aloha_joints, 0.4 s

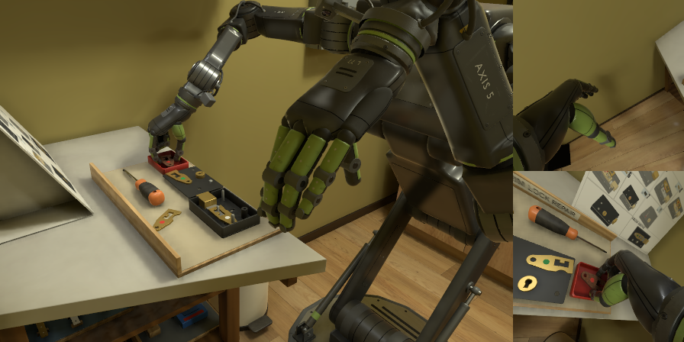R joints 90 84 -113 118 -138 51 -110, 431 -404 30, 0 0 -100, 97 -26 0, 17, tips 14 25 124, 15 68 125, 6 45 63, -10 43 56, -22 42 51. L joints 63 22 -19 98 31 -115 22, 558 224 265, 0 0 -100, -100 0 0, 96, tips 15 12 123, 21 -106 124, 4 -106 125, -13 -107 122, -28 -104 102. Torso joints 399. Base. Camera 833 482 470, -55 -71 -44, -80 60 2
[1.103, 0.392, -0.324, 1.712, 0.540, -2.008, 0.390, 1.00, 0.015, 0.012, 0.123, 0.021, -0.106, 0.124, 0.004, -0.106, 0.125, -0.013, -0.107, 0.122, -0.028, -0.104, 0.102, 1.576, 1.473, -1.972, 2.057, -2.413, 0.884, -1.925, 0.18, 0.014, 0.025, 0.124, 0.015, 0.068, 0.125, 0.006, 0.045, 0.063, -0.010, 0.043, 0.056, -0.022, 0.042, 0.051, 0.399, 0.000, 0.000, 0.000]

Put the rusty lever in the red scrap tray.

[1.103, 0.393, -0.323, 1.712, 0.540, -2.009, 0.390, 1.00, 0.015, 0.012, 0.123, 0.021, -0.106, 0.124, 0.004, -0.106, 0.125, -0.013, -0.107, 0.122, -0.028, -0.104, 0.102, 1.603, 1.491, -1.945, 2.076, -2.363, 0.919, -1.969, 0.18, 0.014, 0.024, 0.124, 0.015, 0.068, 0.125, 0.006, 0.045, 0.064, -0.010, 0.042, 0.057, -0.022, 0.042, 0.052, 0.399, 0.000, 0.000, 0.000]
